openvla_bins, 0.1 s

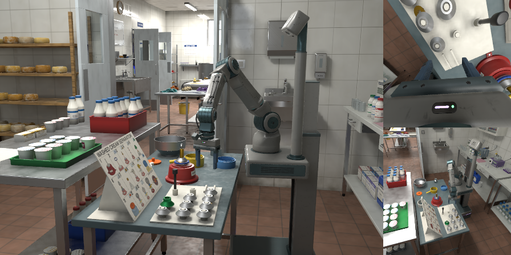R 67 166 1668, 0 98 18, -85 -10 51, 74. Base. Camera 609, 0 -98 -18

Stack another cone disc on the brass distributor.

132 140 123 128 127 128 171 128 128 128
